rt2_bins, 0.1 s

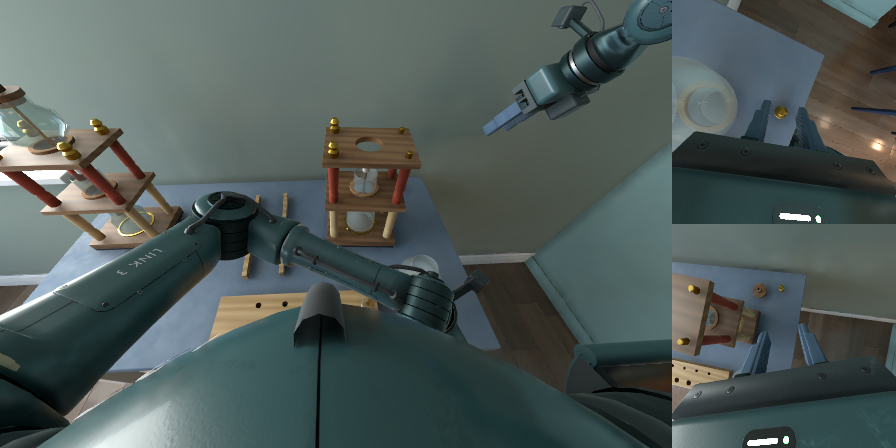R 518 -347 323, 47 18 -86, 35 -94 0, 40. L 230 -229 58, 9 -49 -87, -98 -19 0, 36. Base. Head -3 50. Camera 106 -4 534, 64 -3 -77, -5 -100 0

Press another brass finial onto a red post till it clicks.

0 128 128 128 128 128 128 162 128 128 128 128 128 128 172 128 128 128 128 128
